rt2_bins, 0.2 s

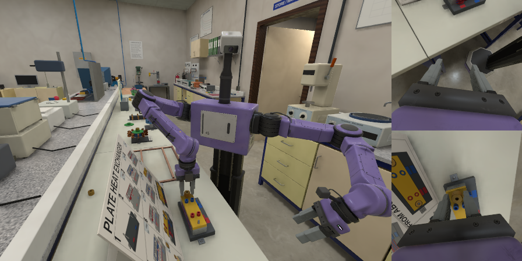R 423 -4 1014, 0 0 -100, -68 73 0, 33. L 412 415 1032, 11 -67 -74, -99 -15 -1, 67. Base. Camera 957 326 1505, -83 -45 -33, -49 87 2

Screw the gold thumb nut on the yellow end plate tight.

0 128 128 128 128 128 47 204 128 128 128 128 128 128 73 128 128 128
